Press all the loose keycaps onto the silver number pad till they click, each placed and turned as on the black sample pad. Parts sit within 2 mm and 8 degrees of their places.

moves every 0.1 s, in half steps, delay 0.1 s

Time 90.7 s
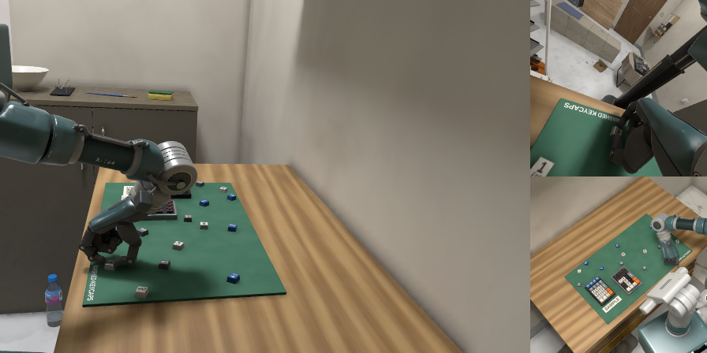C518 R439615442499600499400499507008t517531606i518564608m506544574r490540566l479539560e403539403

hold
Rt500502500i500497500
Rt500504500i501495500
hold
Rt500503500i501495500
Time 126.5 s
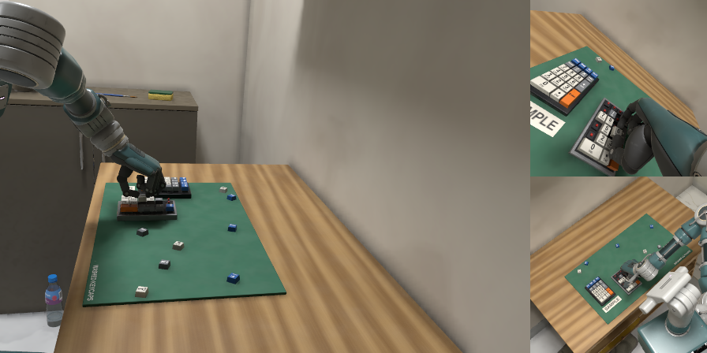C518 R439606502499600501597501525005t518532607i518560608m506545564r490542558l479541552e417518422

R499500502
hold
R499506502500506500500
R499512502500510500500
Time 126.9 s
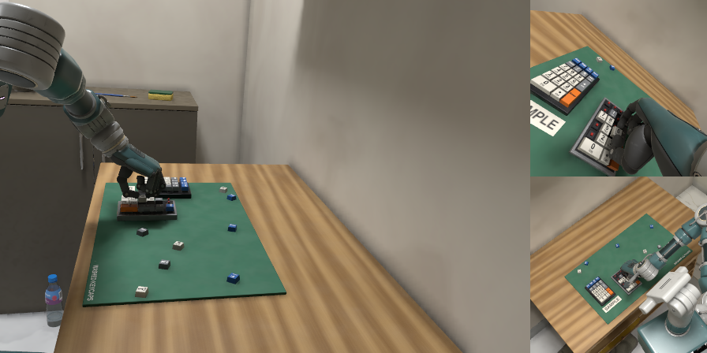C518 R439606502499600502597501525005t518532607i518560608m506545564r490542558l479541552e417518422

R499514502
R499510502
hold
hold
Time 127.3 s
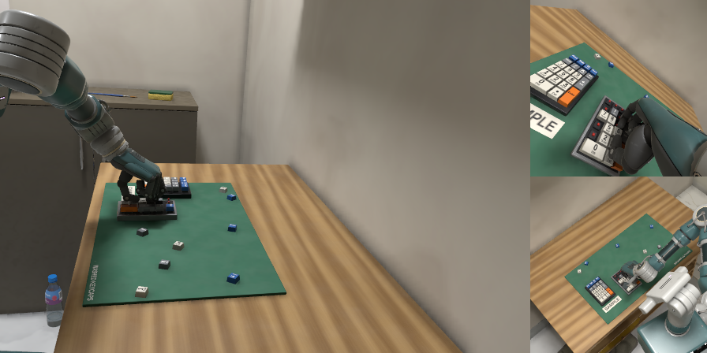C518 R439609502499600502598501521005t518532607i518560608m506545564r490542558l479541552e418520423

hold
R497502500t500502499i500498500
Rt499500500i500499500
R499498502t500499500i500501500
R499494502t500497500i500502499
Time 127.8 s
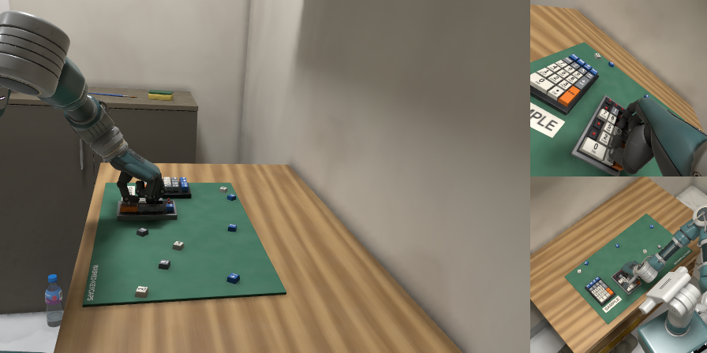C518 R439609502499600502598501521005t518533606i518560608m506545564r490542558l479541552e418521422

R496490502
R490486500499500502500t500499500i499503500m500499504r500498503l500499502
R481490495498500509500m500499507r500499504l500499504
R472496490496500515500m500499507l500499503e492480494
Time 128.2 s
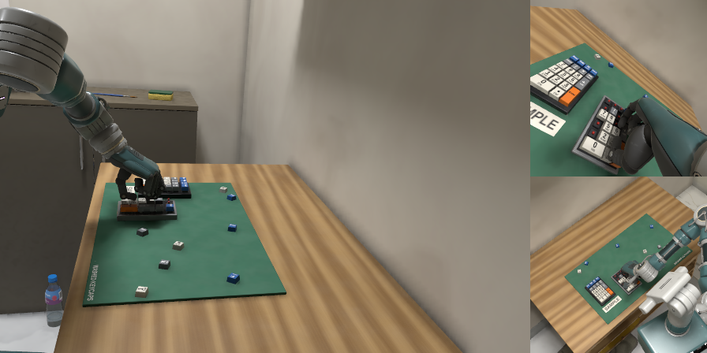C518 R438607501497600501598502521008t518530606i518563608m506544566r490541559l479540553e417519422

R477500494m500500506r500500502
R490498500499500504500r500500502l500500502
hold
Rm500500501r500500502
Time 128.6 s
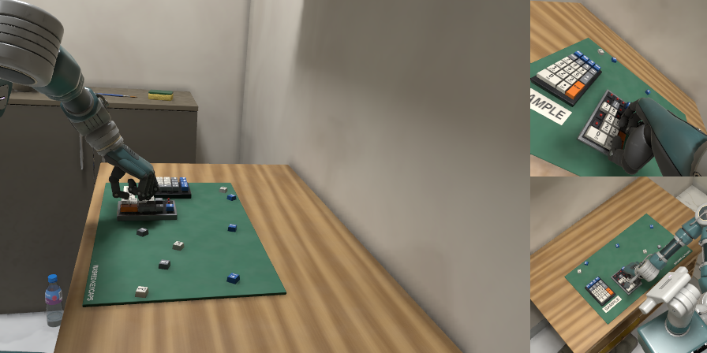C518 R434607500491600500597509521008t518530606i518564608m506543573r490541563l478540557e416517422

R498502503r500500502l500500502
R498514503
R499524502r500500502
R497520500
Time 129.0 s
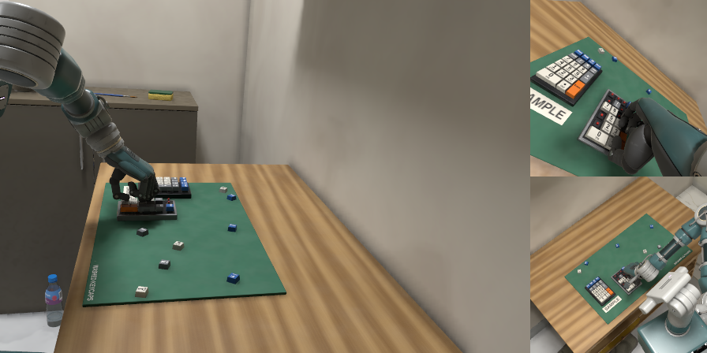C518 R434608500491600500597509520008t518530606i518564608m506543574r490541565l478540559e417518422

Rl501499501
hold
Ri499502503
R494508501i499503504
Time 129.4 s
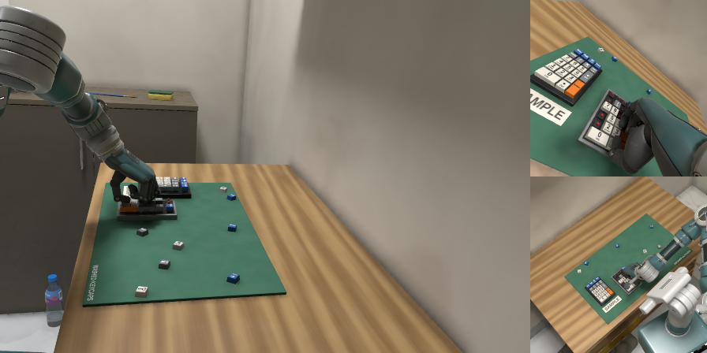C518 R435609500492600500598508520007t518530606i518562605m507543574r490541566l479539560e417519422

R494496501
R497482498499498502500i499503505
R510474487500488500500i499503503e475490467
R524474473500474500500i500500499e458496441
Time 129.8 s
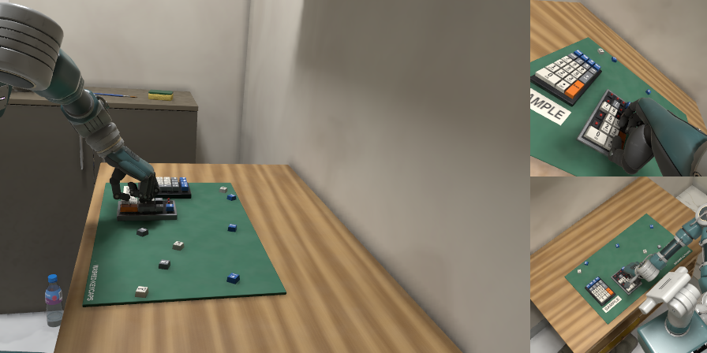C518 R435607500491600500597509522009t518530606i517565610m506543574r490541566l479539560e416518421

R541484451503456500500i501499498
R555494437503442500500
R557498438502444497500i500499499
R546498455504456495500e471472479
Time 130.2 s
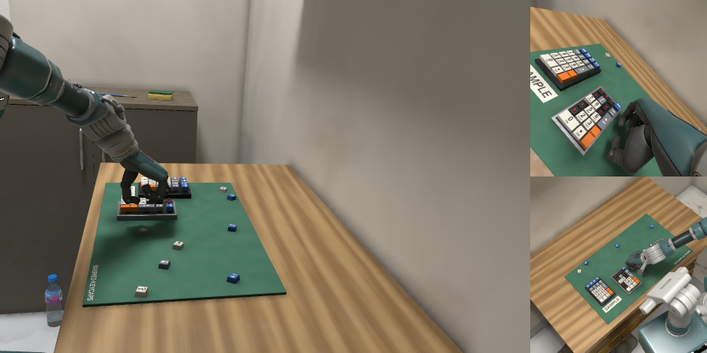C518 R444604489491600499584508553009t518530606i518564608m506543574r490541566l479539560e405516408

R533500465502464497500e485470496
R532498466502466497500e490478500
R533498465502468497500e489506488
R534500463501468496500e486540473
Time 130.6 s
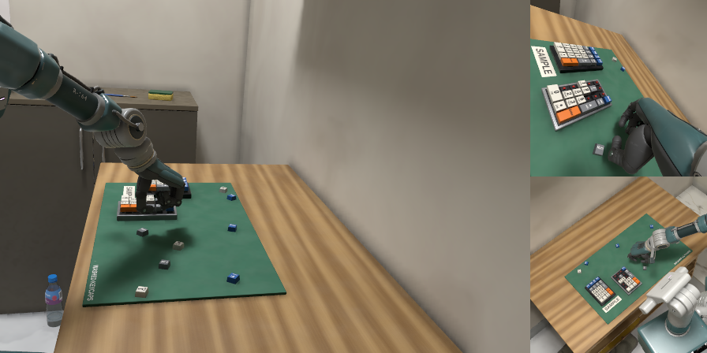C518 R453604480494600500567504574008t518530606i518564608m506543574r490541566l479539560e401511405

R535504459501462496500e486570469
R538506456502458497500e488580473
R539506454502456497500e495578483
R534518461502460497500e504564495
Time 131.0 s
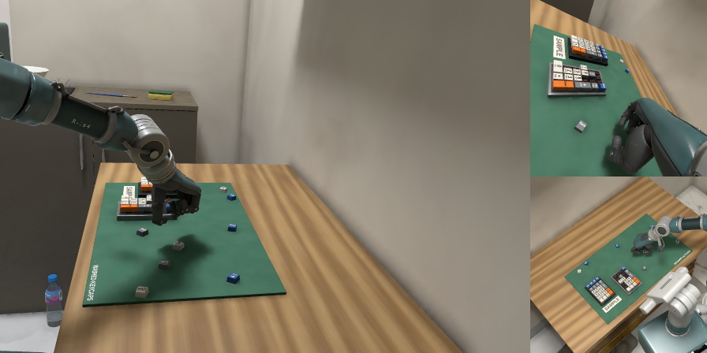C518 R461605471496600500545502589008t518530606i518564608m506543574r490541566l479539560e398522400

R526536470502468497500
R515540484501480498500
R507530495
R499518502498498499500
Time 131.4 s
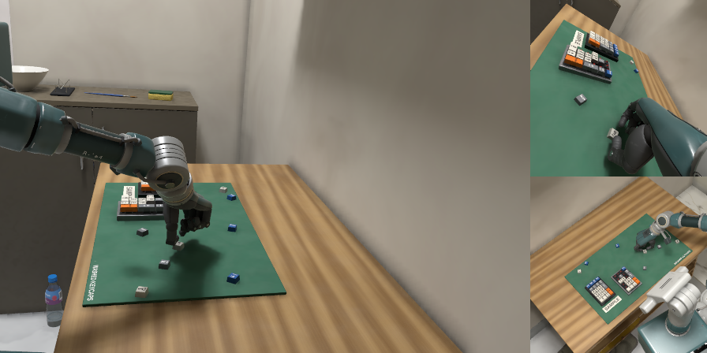C518 R467612465497600501527500596008t518530606i518564608m506543574r490541566l479539560e400533400

R498514503
R498510503
hold
hold
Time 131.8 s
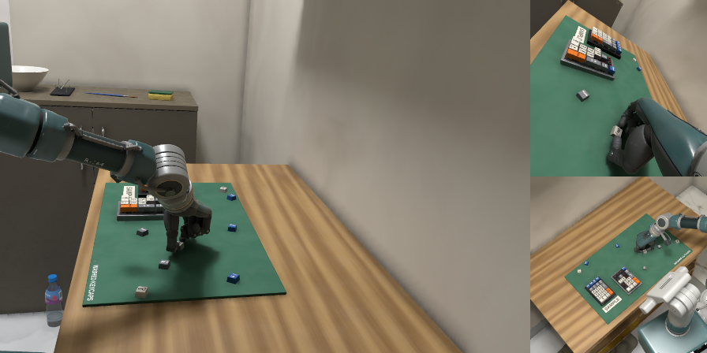C518 R467615466498600501526500596008t518530606i518564608m506543574r490541566l479539560e401535401

hold
hold
hold
R498496503
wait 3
Rt500505500i501495500
hold
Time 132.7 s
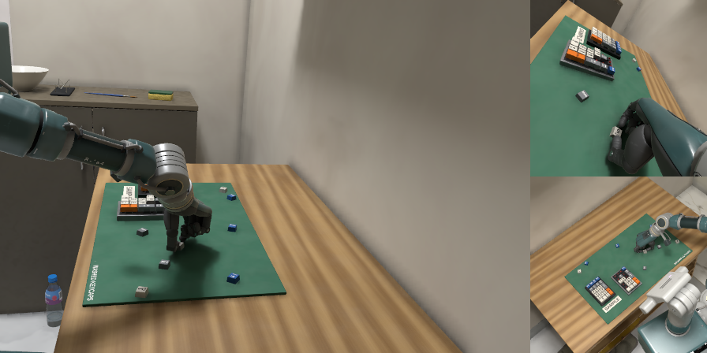C518 R467615466498600501526500596008t518530606i518564608m506543574r490541566l479539560e401535401

Rt500504500i501495500
Rt500499500i500499500
R497500500t500500498i500497498m500500499r500500499l500501499
Rt500502497i500496497m500500497r500500497l500500497
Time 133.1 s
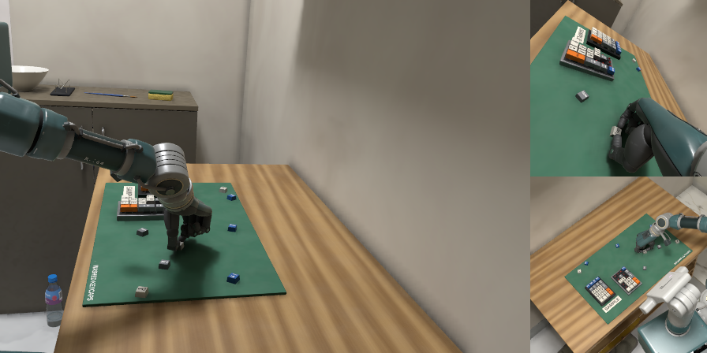C518 R467614466498600501526500596004t518533607i518560609m506543574r490541566l479539560e401535401

R497494500t500502498l501500497
R498482503t501504499i501496499m500500497r500500497l501500497
R494472511498506499500t500503499m500500497r500500497l501500497
R484470523498516499500m500500497
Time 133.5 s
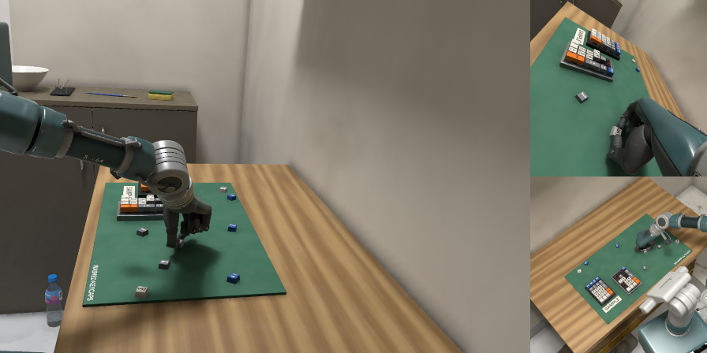C518 R467612466498600501527500596004t518533606i518560608m507543570r491540562l479539556e400534401

R477476535500526500500t500504498m500500497r499500497l500500498e491462495
R473484540500532500500e497456500
R474488543500534500500m500500497r500501498l500501498e502454507
R472492544500534500500
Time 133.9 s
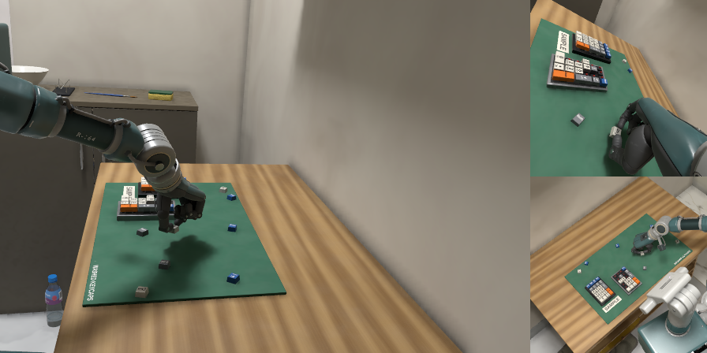C518 R462608473498600500545500589004t518533606i519560608m507543567r490540559l479539554e399527400

R471494543500534500500e512454520
R471490543500534500500i500496497m500501499r499501499l500501499e510468516
R471492543500532500500e510498510
R474494543500532500500e506520499
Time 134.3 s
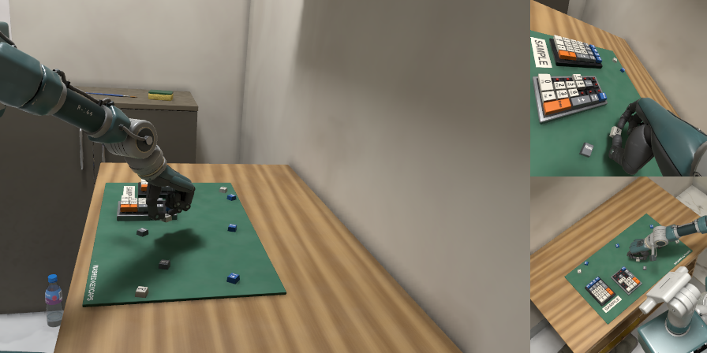C518 R457607481498600500565501576004t518533606i518560608m507544565r490541558l479541552e401517403

R475494541500534500500e507538498
R474492543500536500500e512544502
R464492558500548500500e529548521
R453492575500560500500
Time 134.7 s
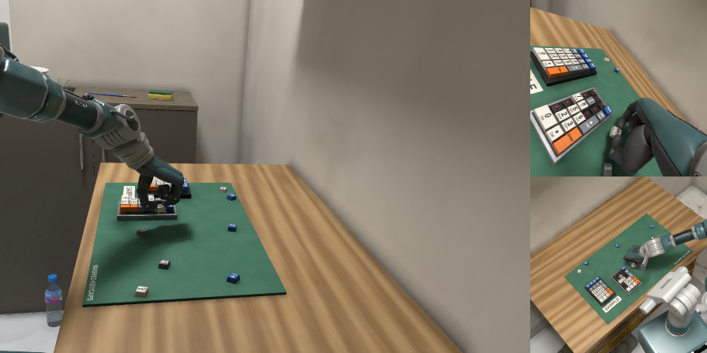C518 R451605490498600501582501557005t518533606i518560608m507544564r490542558l479541552e403524404

R457498570501556498500
R471506549500538497500
R484510523500520500500
hold
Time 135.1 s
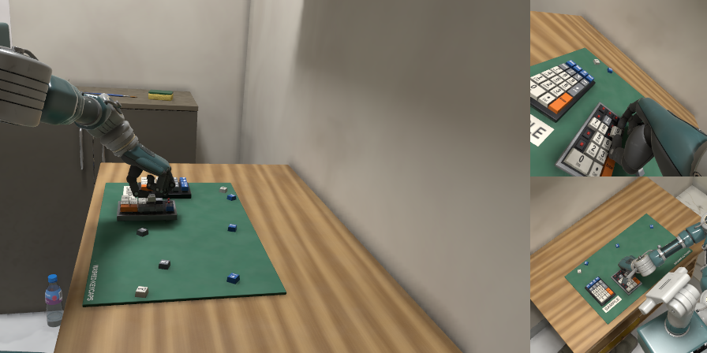C518 R444606503499600501597500526005t518533606i518560608m507544564r490542558l479541552e414531415

R496500502
hold
hold
R499504502498506499500
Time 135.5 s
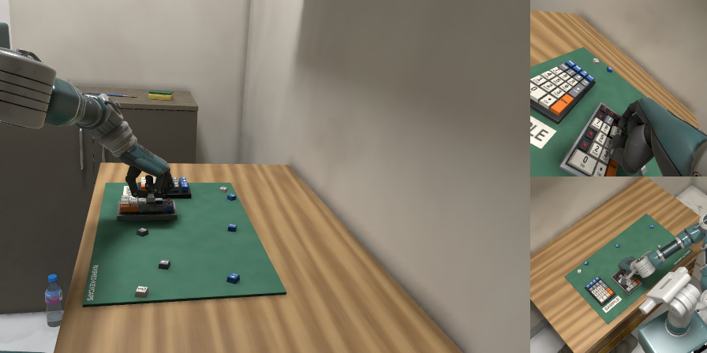C518 R444606503499600502597501524005t518533606i518560608m507544564r490542558l479541552e415532417

R499512502500512500500
R498514503500510500500
R499512502
R497508500499502502500
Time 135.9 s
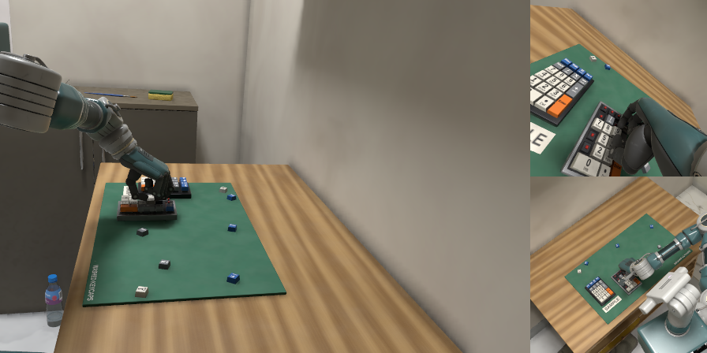C518 R444608503499600501598501519005t518533606i518560608m507544564r490542558l479541552e416533418

hold
hold
R499500502t500503499
Rt500501499i500498499
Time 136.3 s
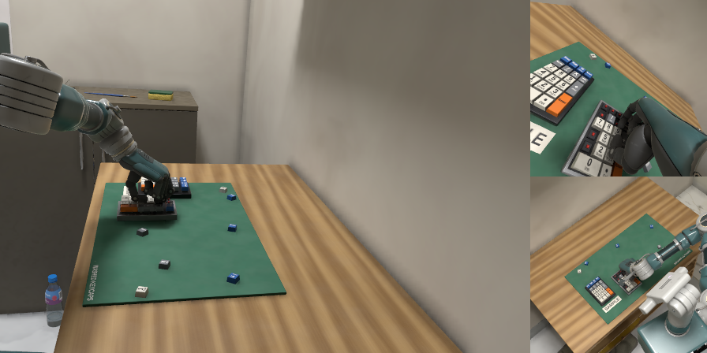C518 R444609503498600501598502518005t518533606i518560608m507544564r490542558l479541552e416534418

R498498503t500499500i500501500
R496494502
R496490502t500498500i500502500
R493488499i500503500m500499503r500500502l500499502
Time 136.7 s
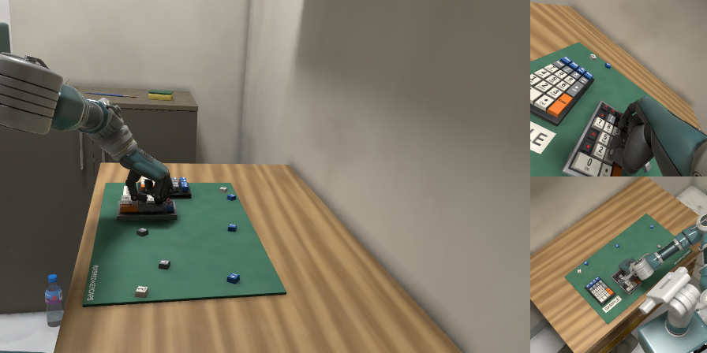C518 R443608503498600501598501518006t518532606i518561608m507544564r490542558l479541552e416534418

R481490495499500507500m500500506r500499504
R471496492496500515500m500499507l500499505
R477498494m500500506r500500504
R490498500499500504500r500501503l501499504
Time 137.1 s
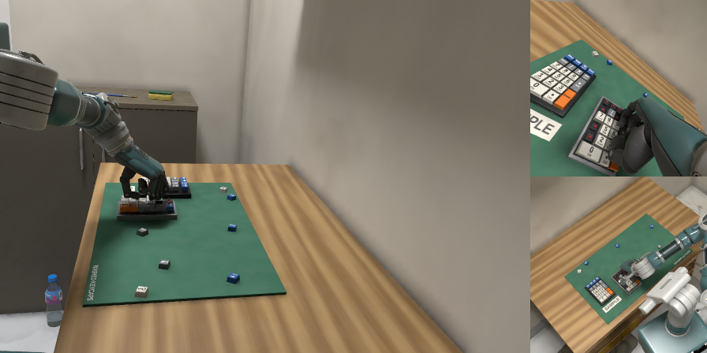C518 R439607501492600500598508518008t518531606i518563608m507543571r490541562l478540556e415532417

Rm500500502r500500502
Rr500500502
R498502503m500500501l500500501
R498514503r500499501e503500505
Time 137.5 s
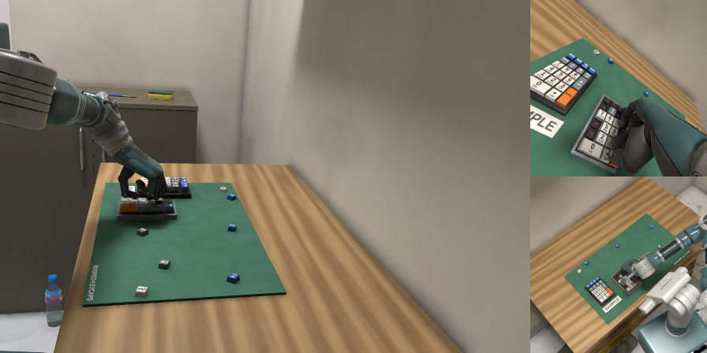C518 R439607501491600500598509518008t518531606i518563608m507543573r490541565l479539559e415532417

R499526502r500499501e503506505
R499520502e501512498
Re498510499
Ri499502503
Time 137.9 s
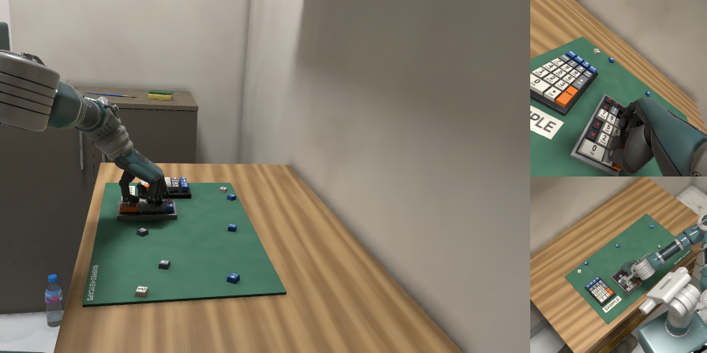C518 R439609502492600500598508518007t518530606i519562605m507543574r490540566l478539559e416533418

Ri499503504
R494508501
R494496501i499504505
R496484502i498504505
R509476515499504502500i499504503
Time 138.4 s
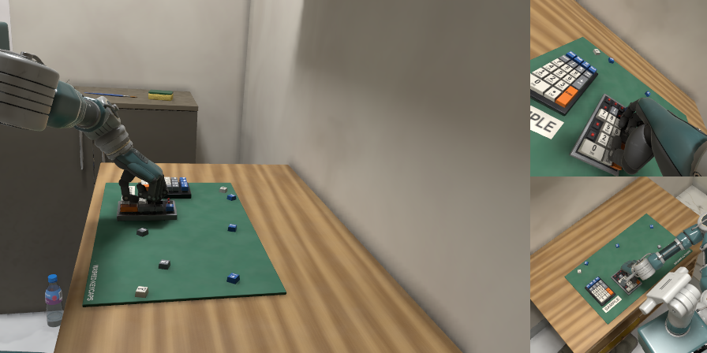C518 R439609502492600500598508518008t518530606i518562607m507543574r490540566l478539559e416533418

R524472534498508499500i500500499
R549482564498516496500
R571494587498524496500i501498498e552502602
R584500600500526497500e549504615
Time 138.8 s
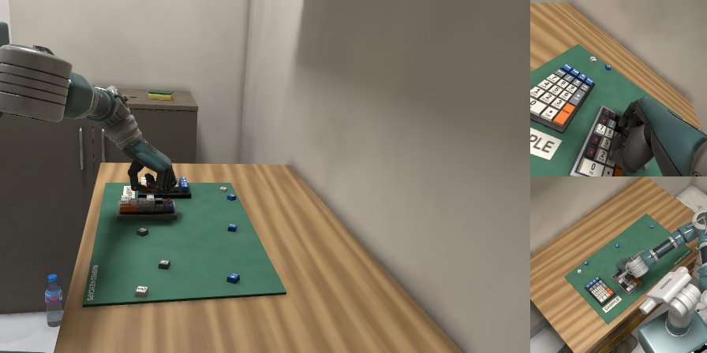C518 R445604508493600500599507512009t518530606i517565609m507543574r490540566l478539559e420531425

R586498601499528494500i500499499e539506621
R583496602499528494500
R583498602499528494500
R581504597501526493500
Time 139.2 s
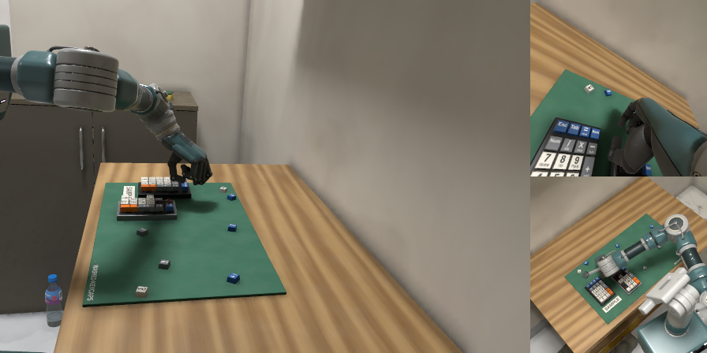C518 R464604530495600500599505491008t518531606i518564608m507543574r490540566l478539559e429532452

R574514590501524493500
R556528565501518493500
R533540539501512496500e488550560
R515538517e491550531
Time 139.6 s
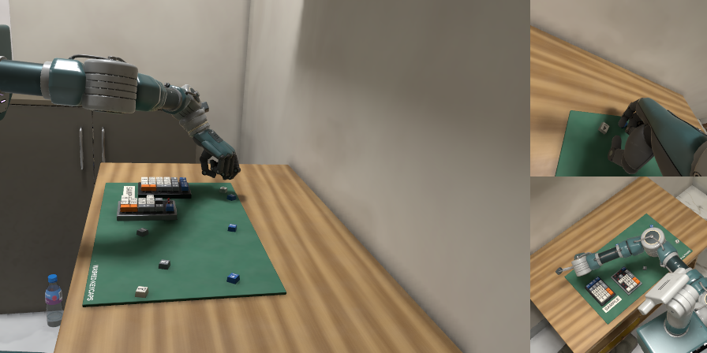C518 R479607548498600500597502475008t518531606i518564608m507543574r490540566l478539559e430539476

R503528502e494538508
R500520497500500497500e496528499
R500514497e498522503
Re497514500
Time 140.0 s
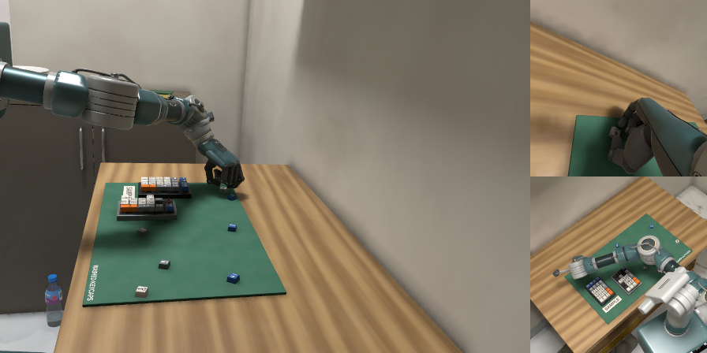C518 R482614550499600501596501472008t518531606i518564608m507543574r490540566l478539559e428547480

R497502500
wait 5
R498498499
hold
hold
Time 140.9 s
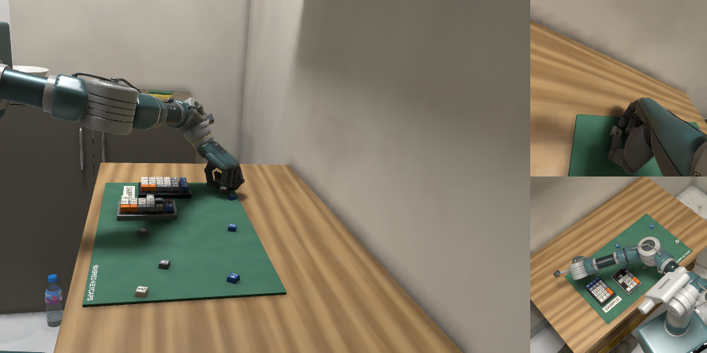C518 R482615550500600501596501472008t518531606i518564608m507543574r490540566l478539559e428548480

hold
Rt500504500i501495500
hold
Rt500504500i501495500
Rt500499500i500499500
Rt500501498i500497498m500500499r500500499l501500499
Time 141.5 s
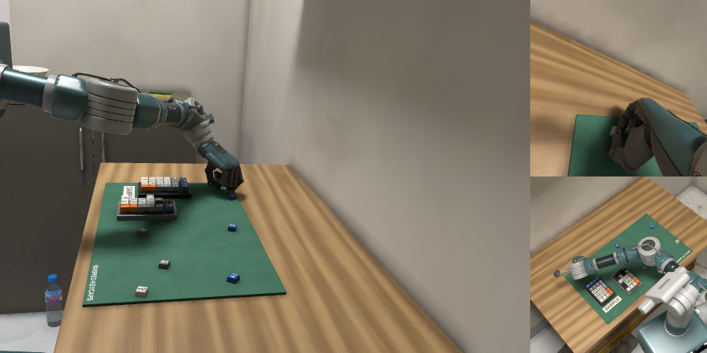C518 R482614550500600501596501472004t518533607i518560608m507543574r490540566l478539559e428548480

Rt500502498i500496498m500500497r500500497l501500497
R497494500
R497482500t500504498i501496498m500500497r500500497
R495474496500492500500i501495498m500500497r500500497l501500498e502504484
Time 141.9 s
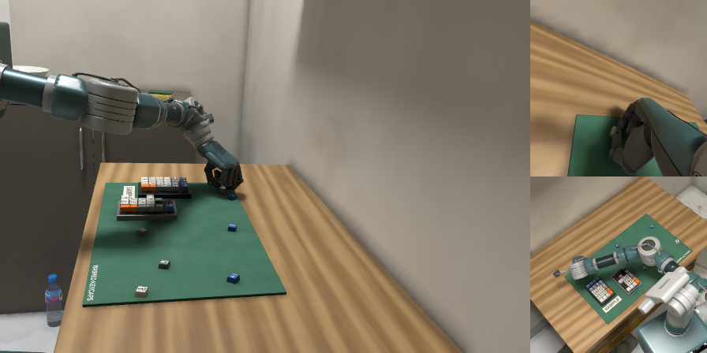C518 R482614550500600501596501472004t518532606i518560608m507543571r490540563l479539557e428548480

R491472493500480500500m500500497l501501498e503510464
R480480484498458499500m500500497r500500497l500501498e507500439
R470484476498432499500e506486405
R464488469500414500500m500500497r500501498l500501498e501484386
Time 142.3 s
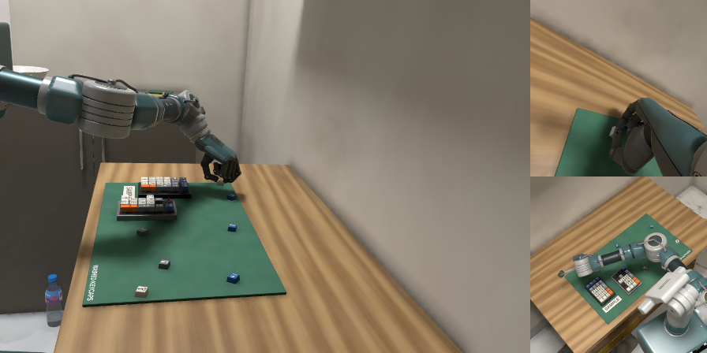C518 R479609548500600500600500494004t518533606i518560608m507544568r490540560l479540554e429548472

R458490466500408500500e495486391
R458492466500406500500e488484399
R456490468500404500500m500501499r500501499l500501499e486480415
R460490470500408500500
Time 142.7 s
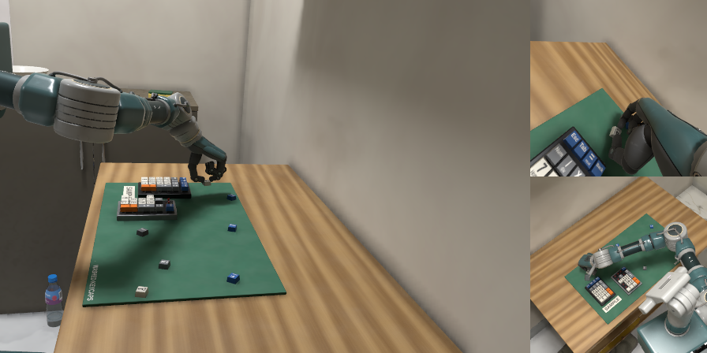C518 R470607540500600499582500558004t518533606i518560608m507544565r490541559l479541553e428544449

R463490473500416500500
R466492475500420500500
R466494475500422503500
R464494474500420503500
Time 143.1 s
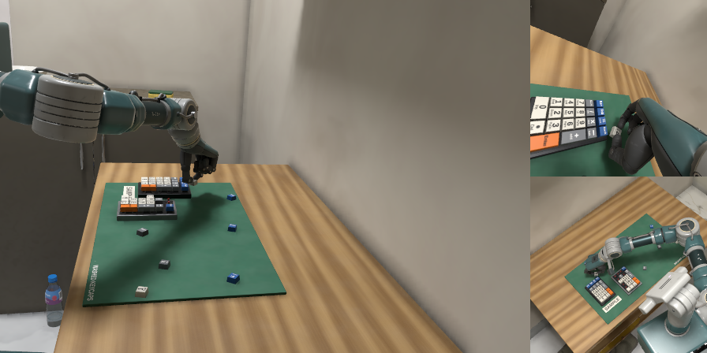C518 R463605534501600499533500594005t518533606i518560608m507545565r490542558l478542552e425542437

R461494472499416502500
R460498470499410502500
R458500469499406502500
R455500470499404504500e509516533
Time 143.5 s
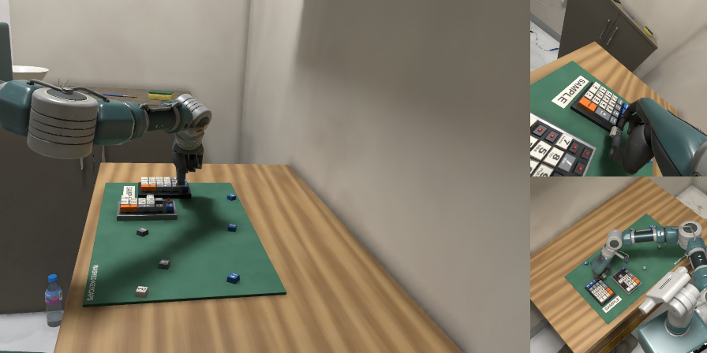C518 R455604528501600499472501596005t518533606i518560608m507545565r490542558l478542552e424547435

R455500470498402503500e511504537
R457500471499402502500e513496541
R455500470498404503500
R456498468498404503500e513486541
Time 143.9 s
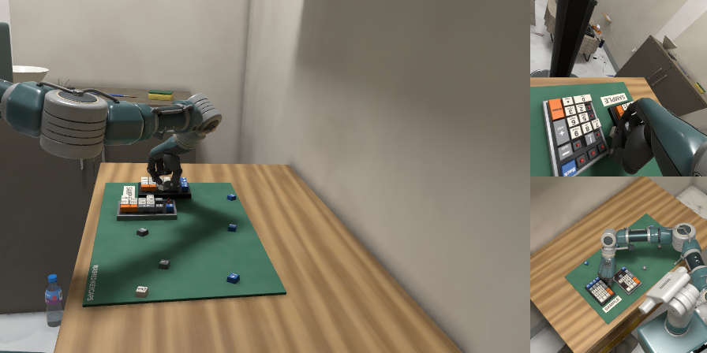C518 R446604521501600500416501554005t518533606i518560608m507545565r490542558l478542552e426548441

R458500469498406503500e511484537
R460498473496410502500e510488536
R466504478496428502500e508492529
R477510484496452502500
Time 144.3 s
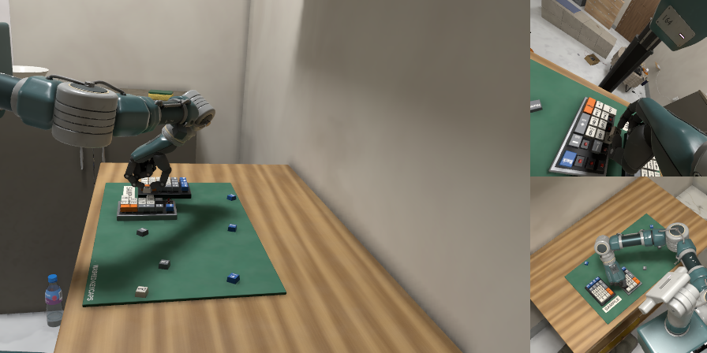C518 R438604514500600500400500492005t518533606i518560608m507545565r490542558l478542552e428546448

R488510493497474500500
R494504498499490502500
R497500500
hold
